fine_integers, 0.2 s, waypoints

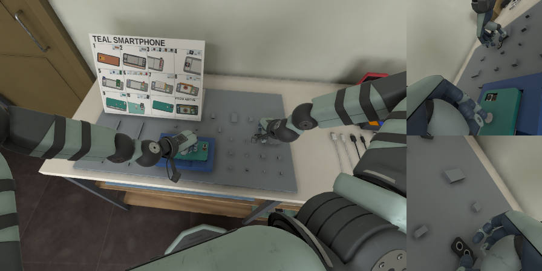R 422 -359 21, 0 -1 -100, 96 -29 0, 11, tips 14 23 90, 14 56 91, 6 36 62, -8 34 55. L 420 -84 70, 13 -25 -96, -44 85 -28, 0, tips 18 -37 67, 15 -40 104, 5 -37 62, -8 -34 56. Base. Head -18 57. Camera 121 -23 629, 51 -16 -84, -31 -95 0
42206,-35942,2068,25230,18643,-57,1106,1448,2250,9049,1448,5604,9137,563,3630,6219,-818,3355,5539,42019,-8432,6994,-7131,29574,-4234,0,1776,-3702,6736,1490,-3992,10418,505,-3689,6211,-819,-3384,5596,0,0,0,-3103,10007

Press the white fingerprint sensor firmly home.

42202,-35937,2073,25225,18651,-57,1100,1370,2213,9049,1415,5608,9123,562,3702,6158,-829,3364,5489,42082,-8428,6861,-7131,29574,-4233,0,1831,-3706,6742,1483,-3939,10495,504,-3688,6201,-823,-3346,5607,0,-2,0,-3075,10001
